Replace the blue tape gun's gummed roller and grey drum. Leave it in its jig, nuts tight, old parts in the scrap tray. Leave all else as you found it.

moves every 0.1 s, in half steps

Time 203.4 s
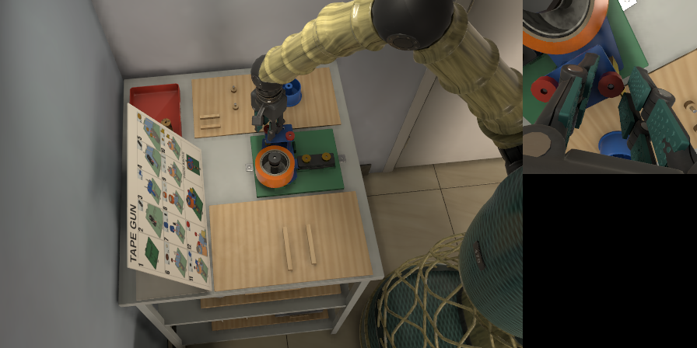C562 R502794442500600500426500567033e554639392

R503460486500494500500
R505452472500486500511
R507460456500476500500
R509474442500470500500
R511484436501468498500
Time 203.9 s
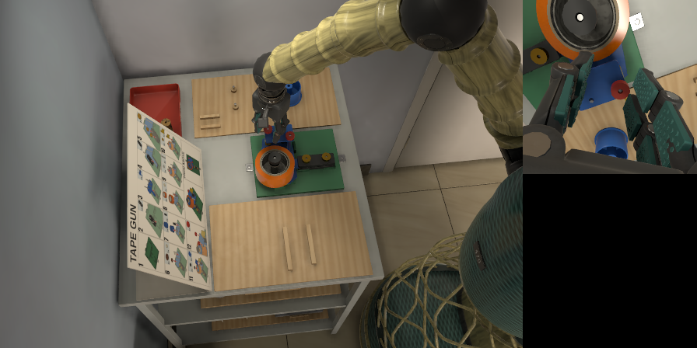C562 R504784433500600500416500554044e563632386

R510484438501468498500
R511486442500470500500
R510488453500474500500
R506492468498482499500
R503494480498490499500
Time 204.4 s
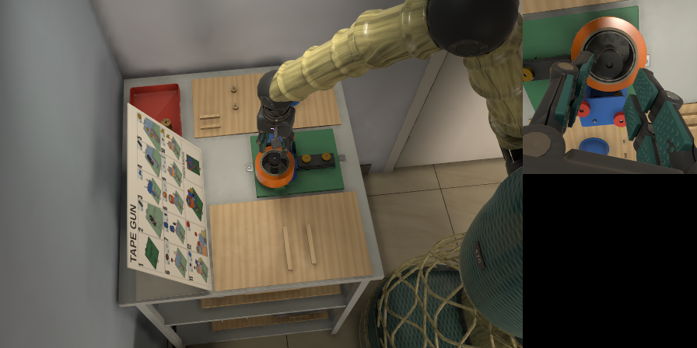C562 R506781420500600501405500532044e570628380

R501498490
hold
hold
hold
R499508502
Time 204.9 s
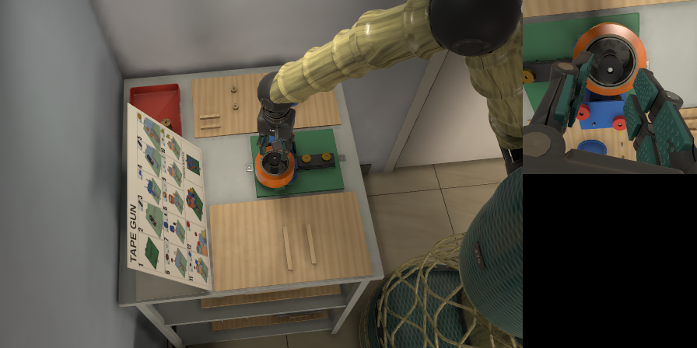C562 R506780418500600500404500529044e570628380

R499518502
R500530500
R498536499
R498538499
R500536500
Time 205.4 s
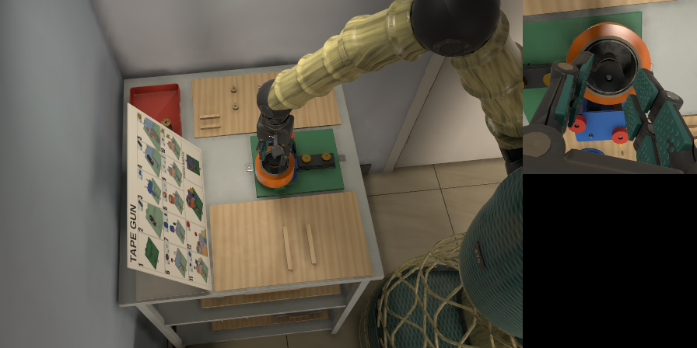C562 R506788419500600500404500529044e564631383

R500526500
R503516499
R503508499
hold
R498500499
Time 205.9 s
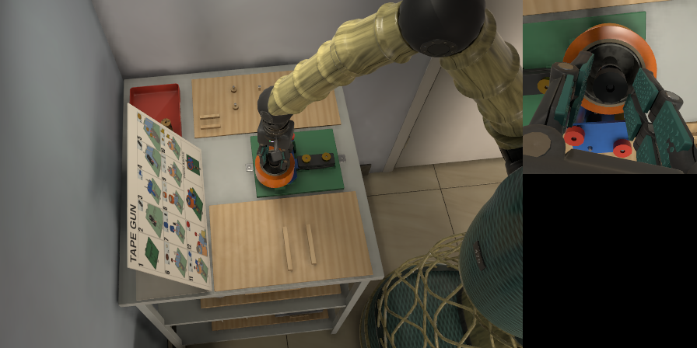C562 R506793419500600500404500529044e561634384

R498500499500500500477
R500500500
hold
hold
hold
hold
